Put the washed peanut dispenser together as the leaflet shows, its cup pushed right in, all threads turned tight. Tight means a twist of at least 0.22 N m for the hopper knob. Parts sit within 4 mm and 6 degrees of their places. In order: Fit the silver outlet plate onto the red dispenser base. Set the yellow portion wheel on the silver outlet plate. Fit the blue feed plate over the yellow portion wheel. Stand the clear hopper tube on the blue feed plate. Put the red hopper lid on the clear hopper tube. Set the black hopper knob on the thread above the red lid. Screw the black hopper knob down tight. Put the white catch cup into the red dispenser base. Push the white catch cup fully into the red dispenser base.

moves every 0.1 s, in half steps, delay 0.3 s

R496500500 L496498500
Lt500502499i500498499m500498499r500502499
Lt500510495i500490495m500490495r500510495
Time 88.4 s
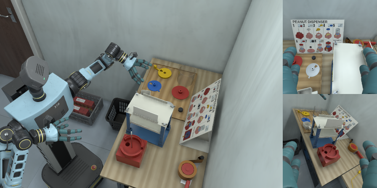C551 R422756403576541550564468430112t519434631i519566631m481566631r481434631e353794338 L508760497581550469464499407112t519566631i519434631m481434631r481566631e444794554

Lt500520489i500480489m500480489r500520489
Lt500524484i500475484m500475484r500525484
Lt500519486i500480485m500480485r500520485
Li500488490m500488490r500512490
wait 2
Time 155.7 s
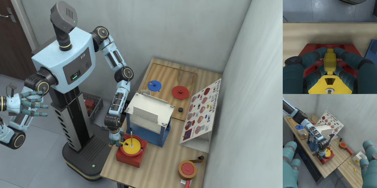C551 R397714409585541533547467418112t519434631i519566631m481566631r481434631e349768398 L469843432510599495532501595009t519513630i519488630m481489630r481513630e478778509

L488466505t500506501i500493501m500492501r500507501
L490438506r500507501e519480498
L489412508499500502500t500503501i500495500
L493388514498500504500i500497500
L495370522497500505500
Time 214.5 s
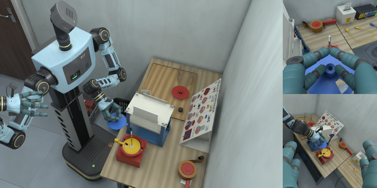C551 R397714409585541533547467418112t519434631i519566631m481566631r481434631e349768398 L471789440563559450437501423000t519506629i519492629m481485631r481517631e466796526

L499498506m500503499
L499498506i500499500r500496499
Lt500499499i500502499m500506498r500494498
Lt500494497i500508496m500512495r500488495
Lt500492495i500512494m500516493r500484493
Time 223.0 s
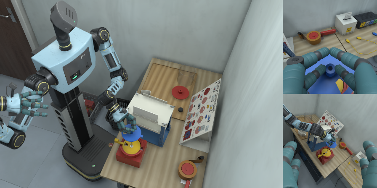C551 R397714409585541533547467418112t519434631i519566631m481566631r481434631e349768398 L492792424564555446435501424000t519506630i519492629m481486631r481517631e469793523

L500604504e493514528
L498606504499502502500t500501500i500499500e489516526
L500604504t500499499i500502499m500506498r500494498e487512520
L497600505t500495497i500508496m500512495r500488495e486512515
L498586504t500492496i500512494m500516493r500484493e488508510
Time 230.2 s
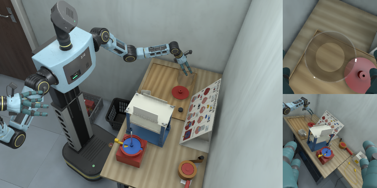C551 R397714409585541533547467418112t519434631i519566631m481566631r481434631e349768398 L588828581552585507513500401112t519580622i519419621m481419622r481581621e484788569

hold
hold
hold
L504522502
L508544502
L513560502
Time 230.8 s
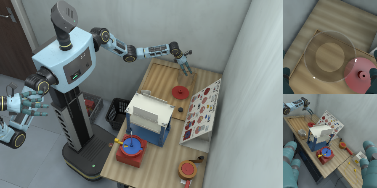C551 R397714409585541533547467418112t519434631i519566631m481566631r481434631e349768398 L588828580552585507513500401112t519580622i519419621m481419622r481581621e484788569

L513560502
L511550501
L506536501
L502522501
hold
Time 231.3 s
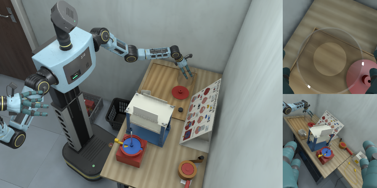C551 R397714409585541533547467418112t519434631i519566631m481566631r481434631e349768398 L590838581552585507513500401112t519580622i519419621m481419622r481581621e486787567

hold
Lt500496504i500505504m500505504r500495504
hold
Lt500497503
Lt500494504i500505504m500506504r500494504
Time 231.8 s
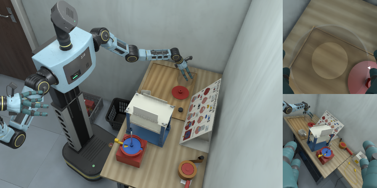C551 R397714409585541533547467418112t519434631i519566631m481566631r481434631e349768398 L591842581552585507513500401112t519580622i519419621m481419622r481581622e487786567

Lt500494504i500506504m500506504r500494504
Lt500494504i500506504m500506504r500494504
Lt500493504i500507504m500506504r500497502
Lt500497501i500503501m500504501r500497501
Lt500492503i500510504m500511504r500489504
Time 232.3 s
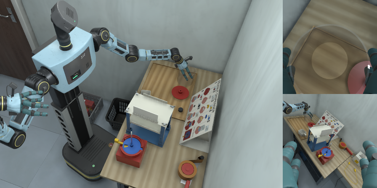C551 R397714409585541533547467418112t519434631i519566631m481566631r481434631e349768398 L591842581552585507513500401112t519572628i519427627m481427627r481573627e487786567

Lt500487504i500518506m500520506r500481506
L499496502t500484505i500524507m500524507r500476507
L499486502t500484505r500479507
L499472502i500524507r500481506
L499460502
L497454501e495500513
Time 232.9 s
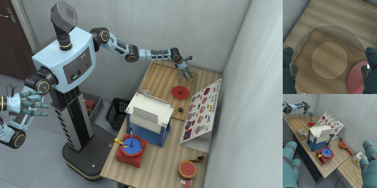C551 R397714409585541533547467418112t519434631i519566631m481566631r481434631e349768398 L591841581552585507513500401112t519568630i519430629m481431629r481568629e487786567

L497464501e495498511
hold
hold
hold
hold
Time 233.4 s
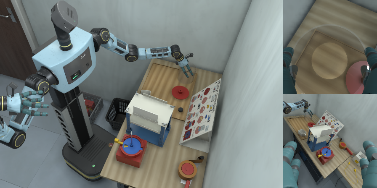C551 R397714409585541533547467418112t519434631i519566631m481566631r481434631e349768398 L591834581552585507513500401112t519568630i519430629m481431629r481568630e486786568

L493468492
L487438482
L475408465
L462392447
L453388431500502500500
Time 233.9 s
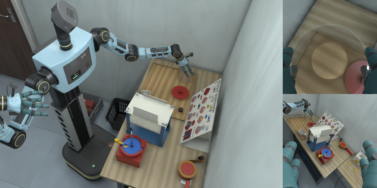C551 R398714409585541533547467418112t519434631i519566631m481566631r481434631e349768398 L591832580552585507513500401112t519568630i519430629m481431629r481568630e486786568

L445390418500506500500
L440396411500512500500
L438400407498518499500e490510488
L435406404498522499500t499486504m501523506r501483505
L433410403499524502500
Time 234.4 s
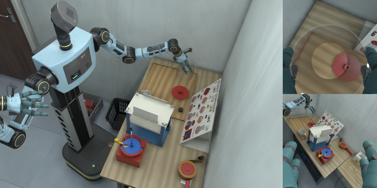C551 R397714409585541533547467418112t519434631i519566631m481566631r481434631e349768398 L583811568553585507512501401112t519568630i519430629m481431629r481568630e482790567

L431416399499526502500
L430418396499526502500
L431420395499526502500
L429424394499524502500e519492467
L427426393500524500500e523488464
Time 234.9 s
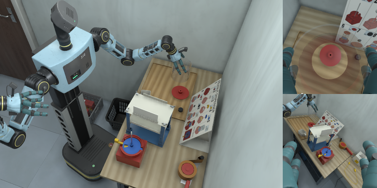C551 R397714409585541533547467418112t519434631i519566631m481566631r481434631e349768398 L570792547553585498496500400112t519568630i519430629m481432629r481568629e481791564

L427426393498526499500e536470505
L426428390498526499500e551444544
L425432392497526501500e565422562
L423440393499526502500e567412550
L423444393498526504500e564410524
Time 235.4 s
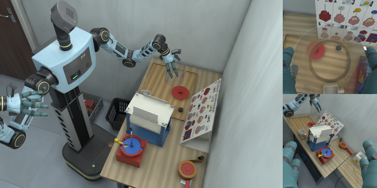C551 R397714409585541533547467418112t519434631i519566631m481566631r481434631e349768398 L556777525553584489479501402112t519568630i519430629m481432629r481568629e485790558

L423446393498526504500e560412497
L423446391498526504500e554416474
L422446390499524502500e549422453
L421448387499524502500e543426439
L421452387499526502500i501523506m501521506r501482505e534436425
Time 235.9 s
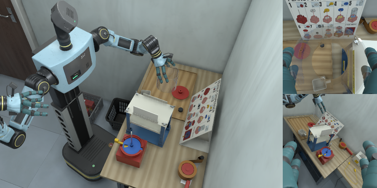C551 R397714409585541533547467418112t519434631i519566631m481566631r481434631e349768398 L541765501550584480462501407112t519568630i519430629m481432629r481568629e498773566

L420454385497526501500e527438417
L418458384498526499500e521432416
L419462382498526499500e513436414
L419468382498526499500t499484505i501523506m501521506r501483506e503444407
L417474381497526501500i501523506m501521506r501483506
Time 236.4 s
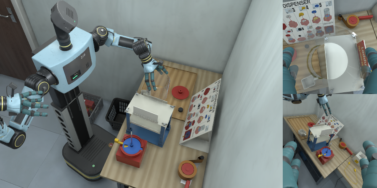C551 R397714409585541533547467418112t519434631i519566631m481566631r481434631e349768398 L525755477545585472447501415112t519568630i519431629m481432629r481568629e506759553

L417480381497526501500i501523506m501521506r501482506
L416490380497526501500
L417504381498524499500
L418520384498520499500i501523506m501521506r501482506
L423546393498514499500i501523506m501521506r501482506e458500420
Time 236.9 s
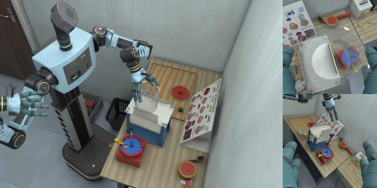C551 R397714409585541533547467418112t519434631i519566631m481566631r481434631e349768398 L508750452540585465433500426112t519568630i519431629m481432629r481569629e506748533

L430570405i501523506m501521506r501482506
L446594430i501523506m501521506r501482506
L465608455i501523506m501521506r501482506
L480610478i501523506m501521506r501482506
L492610494i501523506m501521506r501482506e494552515
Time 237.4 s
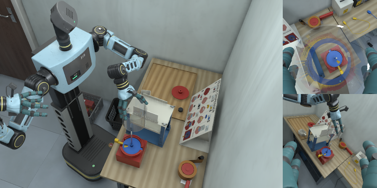C551 R397714409585541533547467418112t519434631i519566631m481566631r481434631e349768398 L493758429536585461426501433112t519568630i519431629m481432629r481569629e499747515

L497614501i501523506m501521506r501482506e496552521
L498624504i501523506m501521506r501482505e494554524
L496630503i501523506m501521506r501482505e490556524
L497628505i501523506m501521506r501482505e488554523
L497616505i501523506m501521506r501483505e488546519
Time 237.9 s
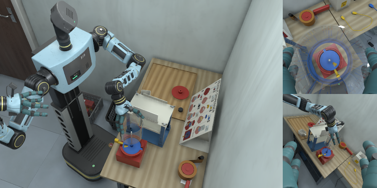C551 R397714409585541533547467418112t519434631i519566631m481566631r481434631e349768398 L490781425536584460425500434112t519568630i519431629m481432629r481569629e495757515

L497596505i501523506m501521506r501483505
L497562505i501523506m501521506r501483505
Li501523506m501521506r501483505
Li501522506m501521506r501483505
Li501522506m501521506r501483506
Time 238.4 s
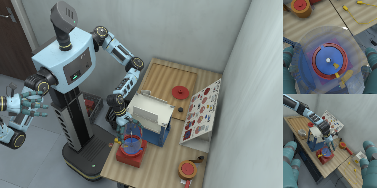C551 R397714409585541533547467418112t519434631i519566631m481566631r481434631e349768398 L489806425536584460425500434112t519568630i519431629m481432629r481568629e493768519

Li501523506m501521506r501483506
Li501523506m501521506r501483505
Li501523506m501521506r501483505
Li501522506m501521506r501483505
L502496505i501522506m501521506r501484505
Li501522506m501521506r501484505
Li501522506m501521506r501484505
Li501522506m501521506r501483505
Li501522506m501521506r501483505
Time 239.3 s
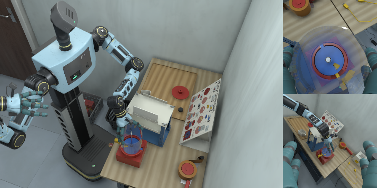C551 R397714409585541533547467418112t519434631i519566631m481566631r481434631e349768398 L489808425536584460425500434112t519568630i519431629m481432629r481568629e493769520

Li501522506m501521506r501483505
Lt498484505i501522506m501521506r501483505
L498502504i501522506m501521506r501483505
L498512504498500499500i501523506m501521506r501483505
L500518504i501523506m501521506r501483505
L500520504i501523506m501521506r501484505
L500518504t499483505i501522506m501521506r501484505
L498516504i501522506m501521506r501484505
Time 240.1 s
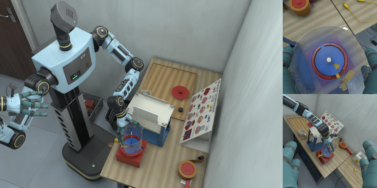C551 R397714409585541533547467418112t519434631i519566631m481566631r481434631e349768398 L489809425536584460425500434112t518568630i519431629m481432629r481568629e493770520

L498514504t500492503i501511504m501510504r501492503
Lt500501500i500501500m500501500r500500499
Lt500502499i500498499m500498499r500502500
Lt500504497i500496497m500496497r500504499
Lt500508494i500492494m500491494r500512493
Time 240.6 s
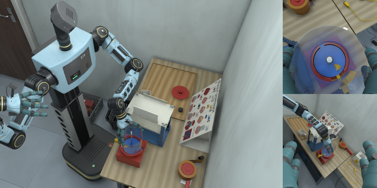C551 R397714409585541533547467418112t519434631i519566631m481566631r481434631e349768398 L490813425536584459425500434112t518569630i519430629m481431629r481568629e492772521

Lt500509494i500491494m500490493r500511493
Lt500505497i500495497m500495497r500507495
Lm500499500r500501500
Lr500498501
Li500501501
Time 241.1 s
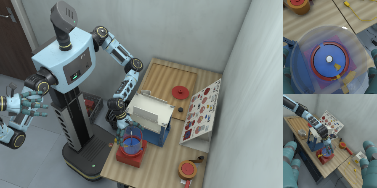C551 R397714409585541533547467418112t519434631i519566631m481566631r481434631e349768398 L489813425536584459425500434112t518578623i519422623m481422623r481580623e492772521

Lr500498501
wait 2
L492480512t500501499i500499499m500499499r500501499
L483460520
L475438532e515482506
L470424536t500495504i500507504m500506504r500495504e516476504
L476402528t500489507i500512507m500512507r500489507e516466495
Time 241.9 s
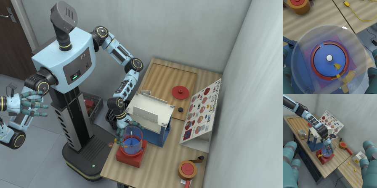C551 R397714409585541533547467418112t519434631i519566631m481566631r481434631e349768398 L489812426536584459425500434112t518579623i519422624m481422624r481578623e492772521

L485384517499500502500t500489507i500511507m500512507r500489507e513460484
L497366510496500507500t500488505i500510505m500511505r500488505e515454483
L512358508491500513500t500489503i500510503m500510503r500488503e518454491
L530360520489500517500t500490501i500511501m500511501r500490501e525454508
L551368533488500519500t500488500i500513500m500513500r500486500
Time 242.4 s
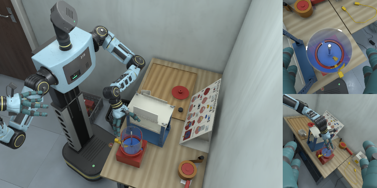C551 R397714409585541533547467418112t519434631i519566631m481566631r481434631e349768398 L484794431536584459425499434112t518569629i519431629m481431629r481570629e495767522

L572390553488500519500t500489500i500512500m500512500r500487500
L590414569486500518500t500489500i500512500m500512500r500487500
L603446584487500516500t500488500i500512500m500512500r500487500
L608474592489500517500t500489500i500512500m500512500r500487500
L610500597490498515500t500489500i500512500m500512500r500487500e517516612
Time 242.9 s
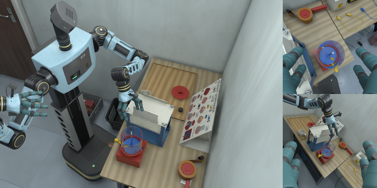C551 R397714409585541533547467418112t519434631i519566631m481566631r481434631e349768398 L493767436525584452426485434088t518551631i519447631m481448631r481552631e500758524

L609520599491498513500t500488500i500512500m500512500r500487500
L606534600493498510500t500489500i500512500m500511500r500494500
L604544599494498508500t500495500i500505500m500505500r500495500
L600552599497494510500t500497500i500505500m500505500r500496500
L596558597501486512500t500496499i500505499m500505499r500493499
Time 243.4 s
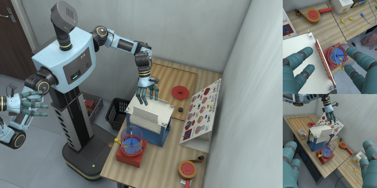C551 R397714409585541533547467418112t519434631i519566631m481566631r481434631e349768398 L515764454516582446429471436054t519534631i519464631m481464631r481534631e505761546

L593562595503482511500t500499500i500503500m500503500r500497500
L590566596507478508500i500501500m500501500
L587572597508478506500
L584574595509478505500e483496554
L581576596511478501500
